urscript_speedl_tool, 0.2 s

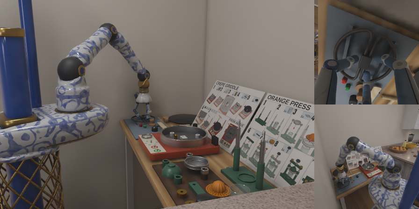R -78 424 1544, 0 100 -1, 99 0 11, 44, tips 0 -29 147, 26 15 147, -26 15 147. Base. Camera 462, 0 22 98, 100 0 0

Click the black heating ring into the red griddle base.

speedl(in_tool([-0.002, -0.002, 0.008, 0.00, 0.00, 0.00]), a=5)
rq_move(211)
set_thumb([0.000, 0.021, 0.000])
set_index([-0.012, -0.008, 0.000])
set_middle([0.012, -0.005, 0.000])
set_base([0.000, 0.000, 0.00])
